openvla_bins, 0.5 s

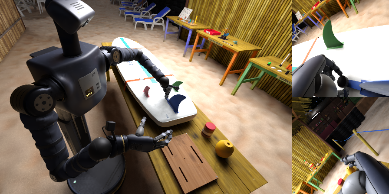R 42 115 560, 52 -43 74, 84 40 -35, 96, tips 15 -12 123, 21 106 124, 4 106 125, -13 107 122, -28 104 102. L 182 -12 1219, -9 76 64, -50 52 -69, 21, tips 15 -22 124, 15 -72 126, 7 -43 74, -10 -40 66, -21 -39 60. Base. Camera 895, 9 -76 -64

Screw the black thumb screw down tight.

128 128 128 128 128 128 255 128 128 128 128 128 128 128 128 128 128 128 128 128 128 128 128 128 128 127 128 128 29 129 122 128 129 131 128 128 128 128 128 128 128 128 128 128 128 128 128
